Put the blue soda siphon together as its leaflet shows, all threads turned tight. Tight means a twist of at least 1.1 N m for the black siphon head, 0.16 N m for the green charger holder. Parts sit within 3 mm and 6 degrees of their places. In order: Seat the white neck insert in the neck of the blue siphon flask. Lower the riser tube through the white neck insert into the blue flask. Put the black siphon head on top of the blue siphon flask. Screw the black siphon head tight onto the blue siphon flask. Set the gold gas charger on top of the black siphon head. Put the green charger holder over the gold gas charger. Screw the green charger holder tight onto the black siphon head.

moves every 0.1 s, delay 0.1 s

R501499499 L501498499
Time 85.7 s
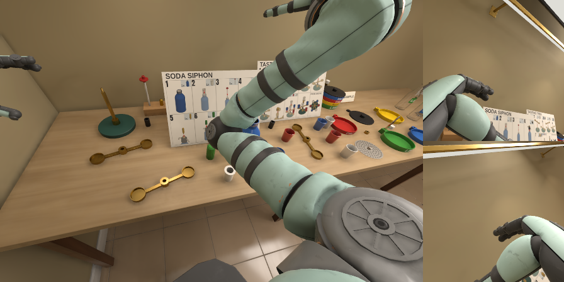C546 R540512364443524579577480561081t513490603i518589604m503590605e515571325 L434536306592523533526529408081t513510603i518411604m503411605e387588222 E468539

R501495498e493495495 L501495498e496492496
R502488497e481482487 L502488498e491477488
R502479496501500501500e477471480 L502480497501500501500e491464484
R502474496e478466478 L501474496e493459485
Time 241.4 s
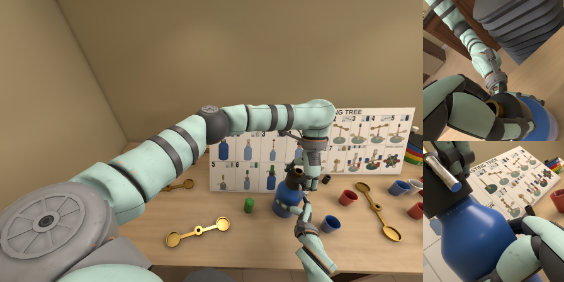C542 R563640329454524586588500547076t516496604i518585604m504585605e563630207 L565611327499598519494481598046t540493601i511431604m501437604e496559331 E534538

Lt475512502i503485500m501484500
Lt475512501m501487500
Lt483506500i504495500m501492500
L498498500t486502499i504501500m501497500
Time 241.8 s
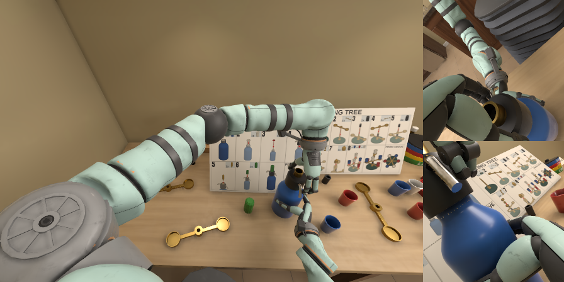C542 R564640329454524585588500548076t516497604i518585604m504585605e563630207 L565611327498598519491480598071t521503604i514416605m502422605e496559331 E534538

Lt488500499i502503500m501499500
Rt495548492i500469501m501474498 L498499499t491499499i502503500
Lt495492501i502505501m501502500
Lt497486501i502509502m500504500
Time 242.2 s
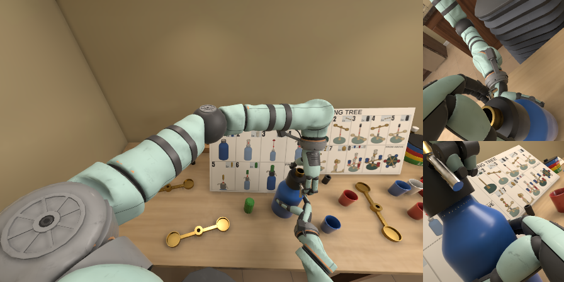C542 R564640329454524586588501547076t516497604i517585604m504585605e562630207 L565611327498598520491480598074t516504604i515416604m503419605e495559331 E534538

hold
L499496500t496493501i502506501m500501500
Rt494548492i501470501 L499492499m500501500
L499483499t496498500i502503500m500498500
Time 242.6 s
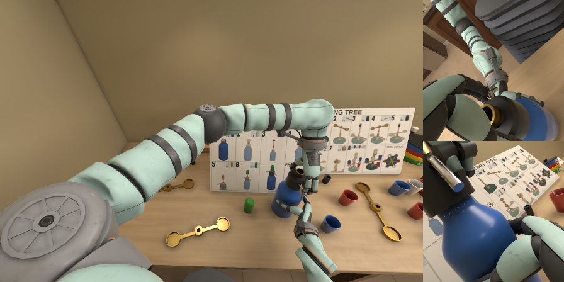C542 R563640329454524586588501547076t516497604i517585604m504585605e562630207 L565611328498598520490480598067t517500605i516419605m503423605e495559331 E534538

L499470499
L499469500499494502500t498502500i501499500
L499478501498483505500t499505499i500497500m500497500
L499486502497475507500m500498500
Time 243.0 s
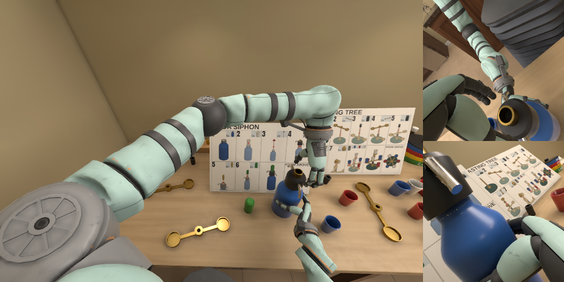C542 R563639329454524585588501547076t514496604i519584604m505585605e563630207 L565601327496598519487481597064t513498605i518421605m503421605e495553332 E534538

L497490503496472507500
L494491505496471507500e489499506
L491492506495471506500e485499509
L488493508494472505500
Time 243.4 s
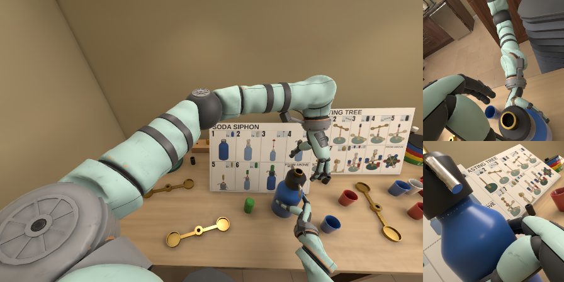C541 R563640329453524585588501548076t514496604i519585604m505585605e563630207 L563596329480598509451482585071t513502604i518419605m503419605e492550334 E534538

L486493510493471505500
L484492511492471504500
L481492512492471504500
L479491513492472503500
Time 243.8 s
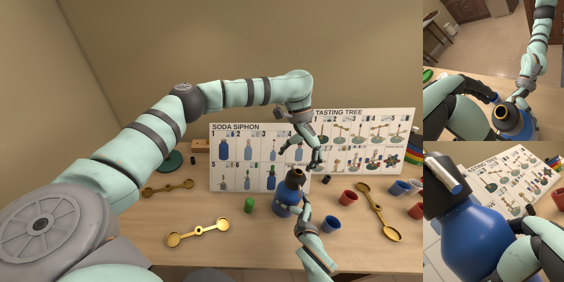C542 R563639329453524585588501548076t513496604i519584604m505585605e563630207 L558593332473596491423484562071t513503604i518419605m503419605e481548339 E534538

L477489515492472502500
L474489517492472501500
L472489518492472500500e457492504
Rt497549492i499472500 L471488520492472499500e454489500
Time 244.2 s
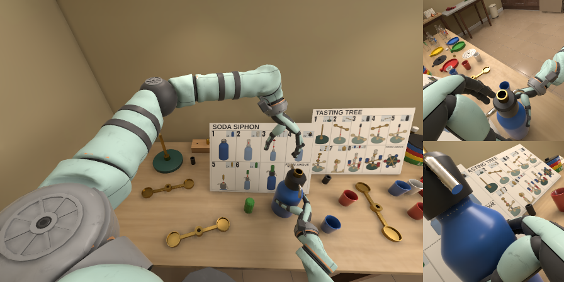C542 R563639329453524585588501548076t514496604i519584604m505585605e563630207 L547589339480592465403487519071t513503604i518419605m503419605e463546343 E534538

L470488521492472498500
L468489522492473497500
L466490523493473497500
L465491525493473496500
